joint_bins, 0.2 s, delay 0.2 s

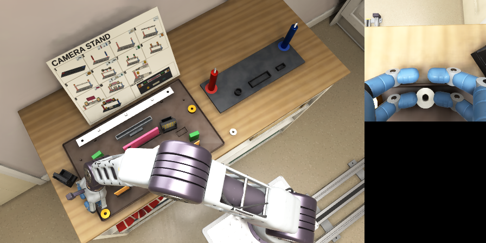R joints -44 42 104 51 24 -2, 680 497 11, 0 44 -90, 100 0 0, 10, tips 19 -15 128, 18 11 127, -18 18 129, -18 -19 129. Torso joints 420. Camera 418 272 1097, 29 -19 -94, -54 -84 0

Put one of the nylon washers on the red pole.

132 114 132 113 137 141 19 128 128 128 128 128 128 128 128 128 128 128 128 128
